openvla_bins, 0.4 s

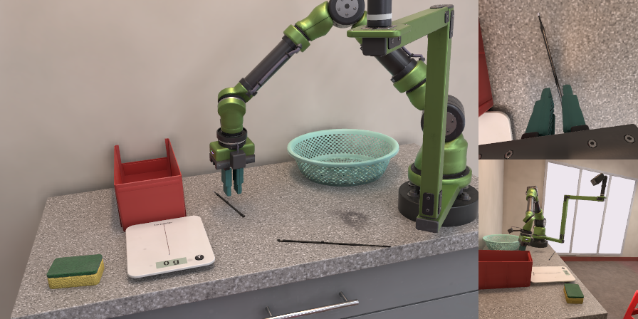R -16 69 1242, 0 88 48, 93 -18 33, 16. Camera 540, -7 -94 -34

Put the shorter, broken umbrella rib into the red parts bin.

128 144 133 128 119 124 43
